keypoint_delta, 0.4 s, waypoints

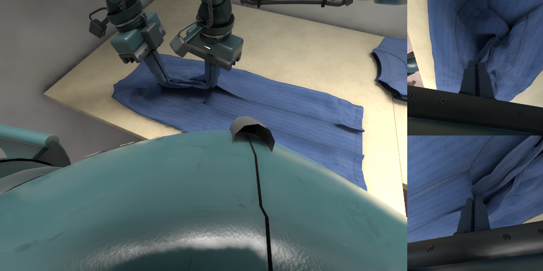R 22 312 328, 0 100 0, -81 0 58, 2. L -106 299 331, 28 95 -13, 38 1 93, 3. Base. Head 12 62. Camera 1155, 0 88 47, 100 0 0

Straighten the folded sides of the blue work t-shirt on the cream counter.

R500492502498500502506501497 L501489501502500507498500498 B500500500 E500499
